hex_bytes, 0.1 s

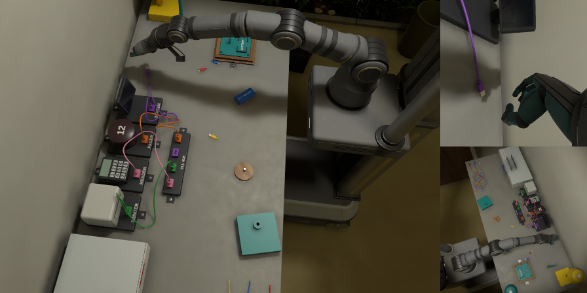R -218 976 830, -19 84 51, -94 -1 -34, 10, tips 14 23 90, 15 55 92, 5 37 63. Base. Camera 1047, 4 90 44, 100 -4 0

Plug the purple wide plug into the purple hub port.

8327FF85D8517F3855DF6800800800800800800800800800800800800
